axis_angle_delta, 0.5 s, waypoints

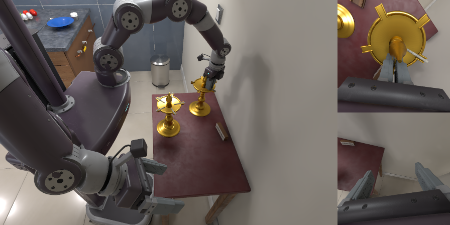R 366 -216 380, 74 24 -63, 51 -81 28, 94. L 469 395 198, -5 4 -100, 63 77 0, 11. Base. Camera 394 -364 795, -12 66 -74, 98 19 1

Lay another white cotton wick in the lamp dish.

right position: 0.0 0.0 0.0
left position: 1.0 -1.3 4.8; rotation: -0.31 -0.52 0.80 5.0; gripper: 2.2
base: 0.0 0.0 0.0
